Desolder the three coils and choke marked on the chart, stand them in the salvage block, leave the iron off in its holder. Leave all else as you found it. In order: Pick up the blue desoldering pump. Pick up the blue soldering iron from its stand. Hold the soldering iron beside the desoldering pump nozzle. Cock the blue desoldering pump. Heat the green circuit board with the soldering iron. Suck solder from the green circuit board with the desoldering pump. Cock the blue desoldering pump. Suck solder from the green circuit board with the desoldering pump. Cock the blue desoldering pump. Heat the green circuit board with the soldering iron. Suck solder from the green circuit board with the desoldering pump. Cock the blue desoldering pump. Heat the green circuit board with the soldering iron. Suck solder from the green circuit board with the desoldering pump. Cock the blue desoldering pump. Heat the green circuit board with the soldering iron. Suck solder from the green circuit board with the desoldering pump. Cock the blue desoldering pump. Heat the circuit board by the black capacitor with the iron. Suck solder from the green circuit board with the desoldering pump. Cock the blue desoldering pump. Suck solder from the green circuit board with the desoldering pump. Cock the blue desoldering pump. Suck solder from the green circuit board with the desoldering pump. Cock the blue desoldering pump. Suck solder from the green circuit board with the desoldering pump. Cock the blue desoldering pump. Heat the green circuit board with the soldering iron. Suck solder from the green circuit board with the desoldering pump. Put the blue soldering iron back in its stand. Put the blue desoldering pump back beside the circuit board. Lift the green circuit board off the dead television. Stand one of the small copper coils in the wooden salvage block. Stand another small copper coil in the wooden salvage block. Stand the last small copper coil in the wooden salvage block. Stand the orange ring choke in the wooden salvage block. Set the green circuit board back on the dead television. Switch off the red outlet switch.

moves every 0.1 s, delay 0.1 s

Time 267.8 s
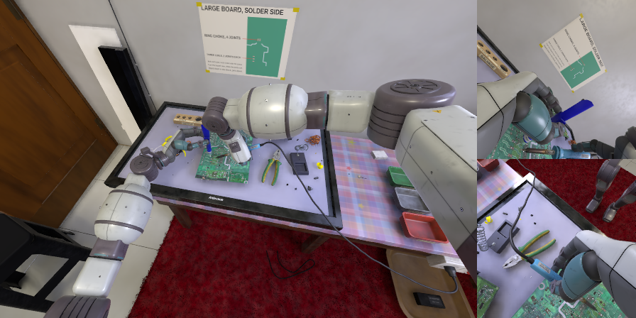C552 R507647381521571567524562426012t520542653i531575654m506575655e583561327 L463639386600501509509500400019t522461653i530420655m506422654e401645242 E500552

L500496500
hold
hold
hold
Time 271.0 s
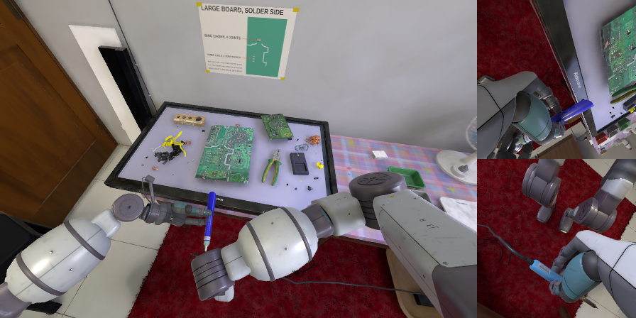C552 R489692280510575566489566426013t519542653i531574654m506576655e583611302 L472667313600500495499400494019t522461653i530420655m506422654e358619218 E500552

R496527510 L519522491
R499510520 L519521494
R500500528 L513519497500500501500
R501500528 L506516499
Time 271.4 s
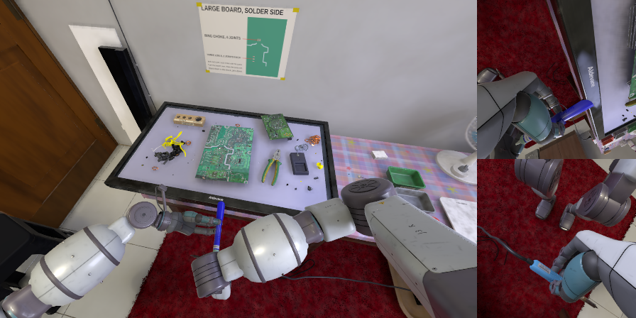C552 R488702285510575566489566426013t519542653i531574654m506576655e582611302 L479676310600499495499400498019t522461653i530420655m506422654e363624218 E500552

R501500519 L501509500
hold
hold
hold
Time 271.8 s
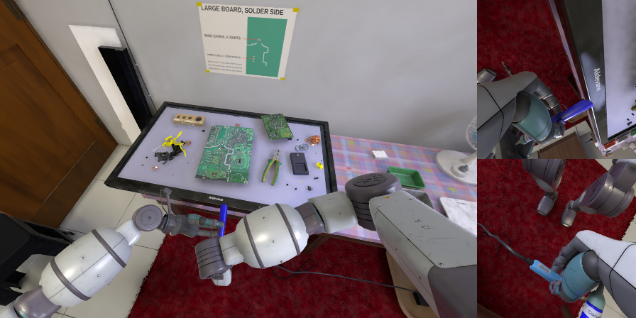C552 R488702292510575565489566426013t519542653i531574654m506576655e583610303 L480679310600500495500400498019t522461653i530420655m506422654e364625218 E500552

hold
R500500509t504529489 L500501502499499502500
R500500516 L500501504499499504500
R500499520 L500500505500499505500
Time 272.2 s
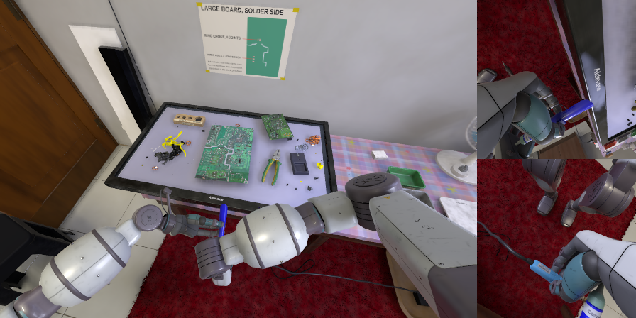C552 R488702294510575566489566426013t520542653i531574654m506576655e583609304 L480680310600502496502400498019t522461653i530420655m506422654e364625219 E500552

R500500517 L499499506500499505500
R501500514 L500499506
R501500512 L501499507
R501500515 L501499510
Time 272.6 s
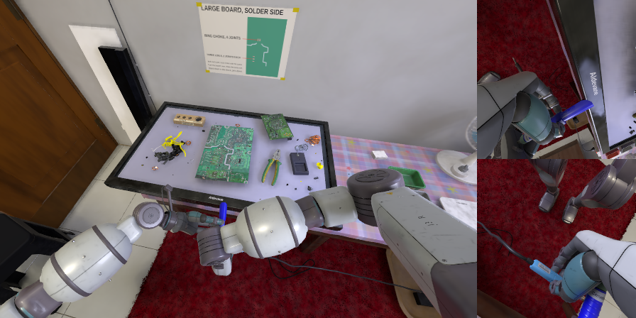C552 R488702300509575566490566426013t520542653i531574654m506576655e584607305 L480680313600507497507400499019t522460653i530420655m506422655e364625221 E500552

R501500518 L501499513
R501501521499501500500 L501499515
R501501522 L501498515
R501501522e501491507 L501498515i499510497m500507497
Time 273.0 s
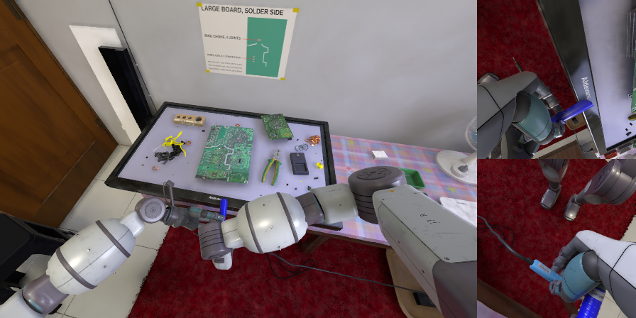C552 R488701305509574567490568427013t520542653i531574654m506576655e584605307 L480680318600507496507400499019t522460653i530419655m506421655e366626225 E500552

R501500522 L501498514
R502501521 L501499512
R502501519t505529489 L500499509
R502501515 L500499505
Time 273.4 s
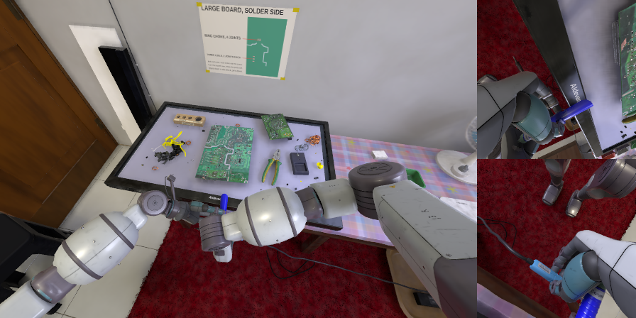C552 R488701310509573568490569428013t520542653i531574654m506576655e584603308 L480679322600507496507400499019t521459652i529419655m506421655e367627228 E500552

R502501513
R502502511 Lt502489497m501509497
hold
hold
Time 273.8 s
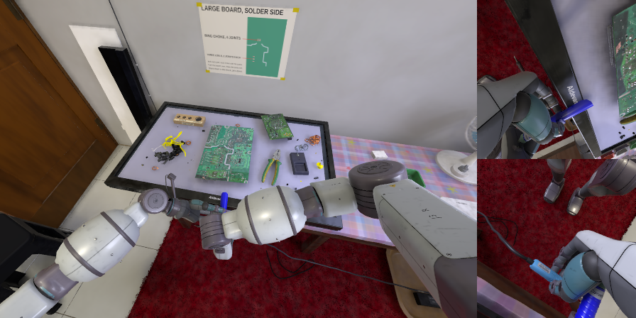C552 R488701312509571569490570429013t520542653i531574654m506576655e583603309 L480679324600507496507400498019t522459652i529419655m506421655e368627229 E500552

hold
hold
L500500500499499498500t501494499i500506499m500505499
L500502500499499496500t500501500i500501500m500501500
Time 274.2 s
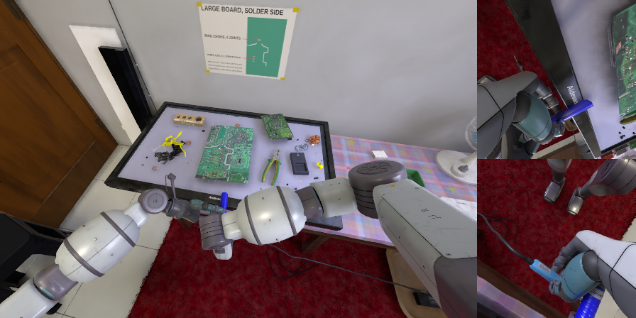C552 R488701312508571570490570429013t520542653i531574654m506576655e583603309 L480679324600507497507400498019t522459652i529419655m506421655e368627228 E500552

L500503500499499495500i500499500m500499500
L500503500499499495500
Lt500500499i500500499m500499500
Lt500501500m500499500
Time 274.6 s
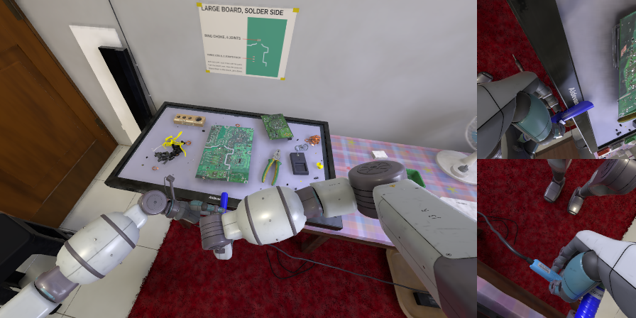C552 R488701312509571570491570429013t520542653i531574654m506576655e583603309 L480680324600501498501400500024t522461653i529415655m506419655e369628227 E500552

Lt500502500i500499500m500497500
hold
hold
hold
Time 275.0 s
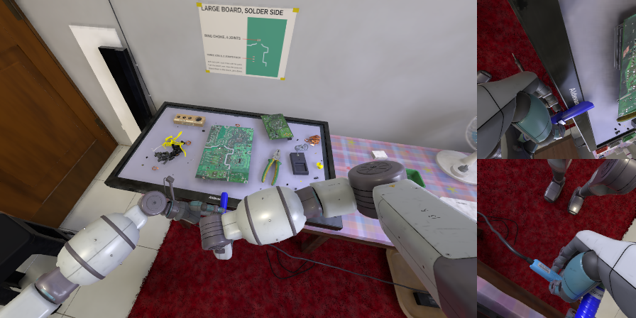C552 R488701312509571570491570430013t520542653i531574654m506576655e583603309 L480680324600500498500400500028t521463653i529414655m506417655e369628226 E500552

hold
L500502501
Lt500502500i500502499m500501499
hold
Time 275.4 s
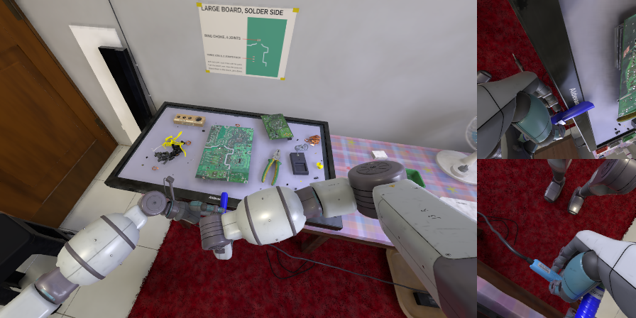C552 R488701312509571570491570430013t520542653i531574654m506576655e583603309 L480680324600500498500400500028t521464653i529414655m506416655e369629226 E500552

Li500502500
Lt500501500
hold
Lt500498501m500503501
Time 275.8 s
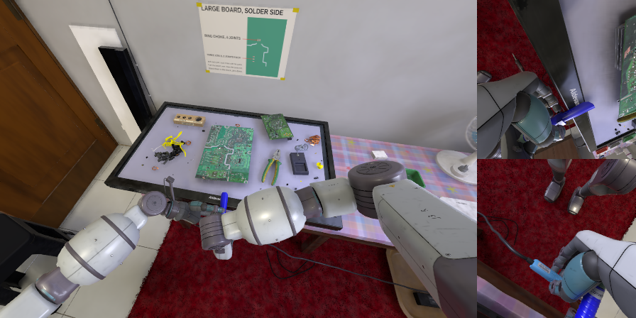C552 R488701312509571570491570430013t520542653i531574654m506576655e583603309 L480680324600500498500400500028t521466653i529416655m506417654e369629226 E500552

L501501501t500497501m500504501
Lt500496500m500505500
Lt500495500m500506500
Lt500499500i500502500m500501500
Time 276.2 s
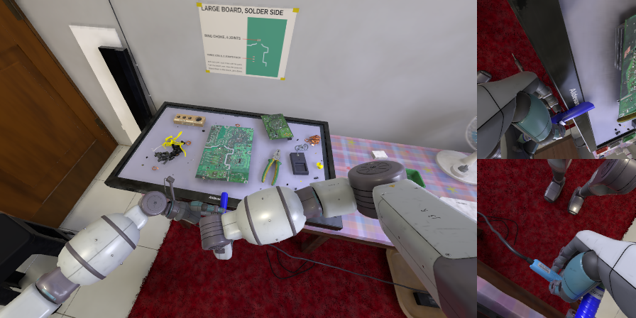C552 R488701312509571570491570430013t520542653i531574654m506576655e583603309 L480680324600500498500400500024t521463654i529416655m506421655e369629227 E500552

Lt501496499i500504499m500501499
Lt501495498
R502501508 Lt501494499i500504499m500503499
R502501500
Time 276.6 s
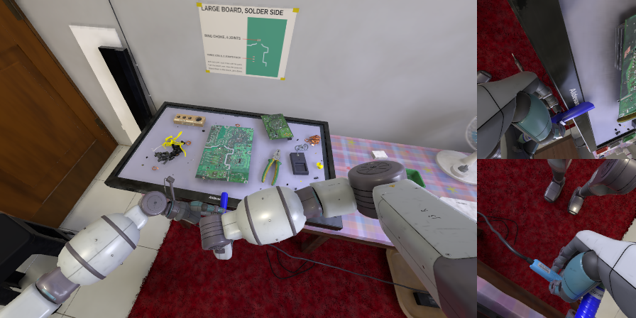C552 R488701312509571570491570430013t520542653i531574654m506576655e583603309 L480680324600500498500400500022t521463653i529418655m506422655e369629227 E500552

R501501490 L500500500
R501501481 L500500500
R500501471 L500500500
R500500463 L500498500
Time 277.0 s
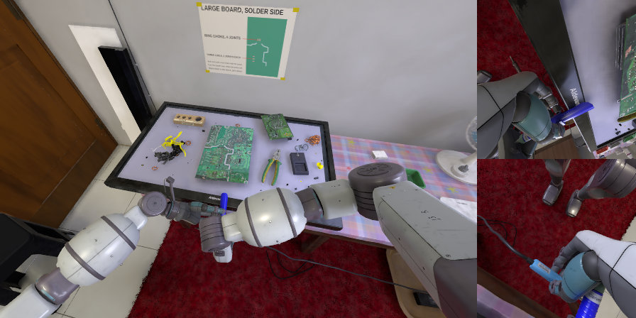C552 R488701306510574567490568427013t520542653i531574654m506576655e584605306 L480680323600500498500400500022t520463654i529418655m506422655e369628226 E500552

R500498459 L500495500
R507488462 L497484501
R515477468e513496498 L494472502
R523464485500499498500 L492465504502501500500
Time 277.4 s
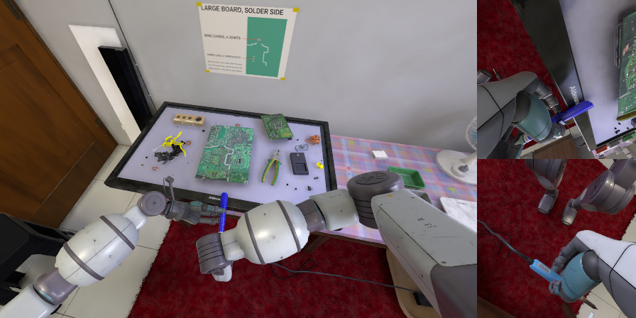C552 R490699291510575566489566426013t520542653i531574654m506576655e586608304 L479676323600500498500400500022t521462654i529418655m506422655e366626226 E500552

R527457500499498496500 L493466505505501500500
R529453511499497495500 L491469511511500500500
R530452513500497494500 L490472515516499500500
R531451514500497494500 L489474517519499500500
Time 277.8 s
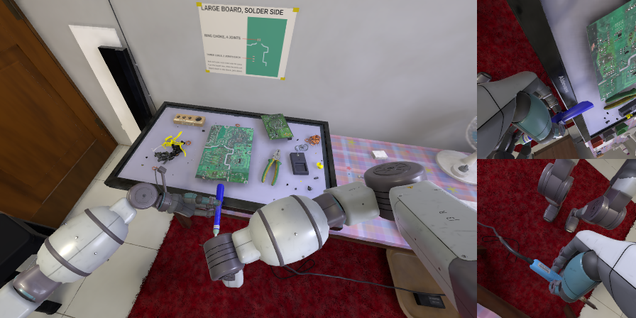C552 R501681291511575565495566425013t520542653i531575654m506576655e596596308 L476663326600501498501401489022t521462654i529418655m506422655e362622225 E500552

R530451514500497494500 L488475518520499500500
R529452516500497494500 L488474519521498500500
R527455518500498494500e518461509 L488475520521498500500e495495494
R522461525500498494500 L489476520520498500500
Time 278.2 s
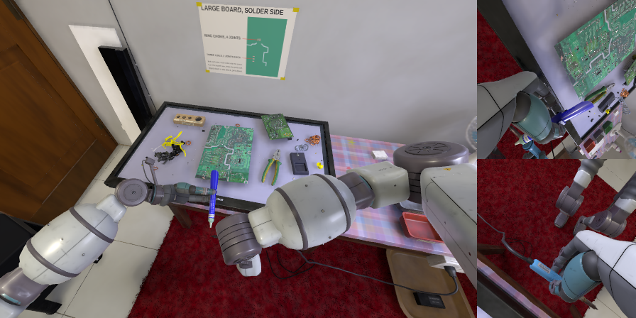C552 R513662296513574566503566425013t520542653i531575654m506576655e605582311 L471653334600503500502408462022t521462654i529418655m506422655e359620223 E500552

R515468534500498495500 L489477520520499500500
R508477545500498495500 L490479522520498500500
R503484552500498495500 L492482525521498500500
R499488556500498496500 L494486528520498500500
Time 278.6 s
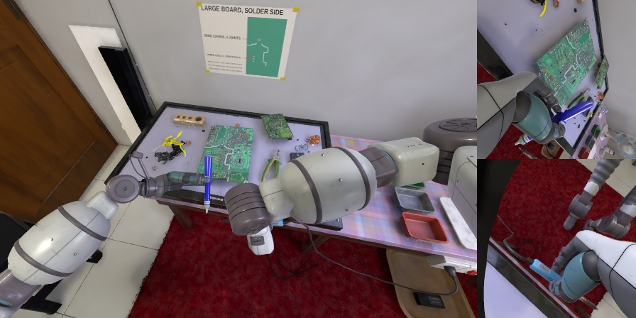C552 R518650310516574566509565425013t520542653i531575654m506576655e608570314 L467644343600503502504422438022t521462654i529418655m506422655e360621222 E500552

R497490558500498496500 L495489531520498500500
R497490559501498496500 L496491533520498500500
R497490558501498496500e487483511 L497494534521498500500
R497490557501498497500e487482511 L497495535520498500500
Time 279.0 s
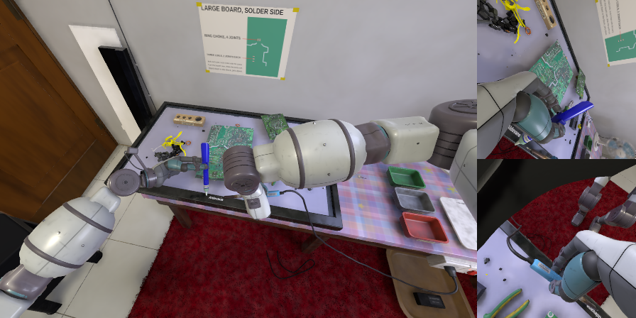C552 R518646334518573566515564425013t521542653i531575654m506576655e605563318 L465640355600503504505443418022t521462654i529418655m506422655e367627226 E500552

R497490558500497497500 L497495535520498500500
R497490558500497496500 L497495535520498500500
R497490557501498496500 L498495535521498500500
R494494553501498497500 L498495535521498500500
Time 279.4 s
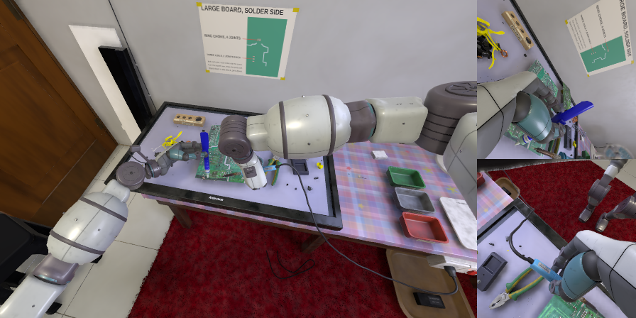C552 R516642357520573566521562425012t521542653i531575654m506575655e598558322 L464638370600502507507468405022t521462654i529418655m506422655e381636232 E500552

R491498547501498497500e476494511 L498496534520498500500
R485506536e472499511 L497498531518498501500
R480512526 L498503526515498501500
R476518518 L499512515509499500500
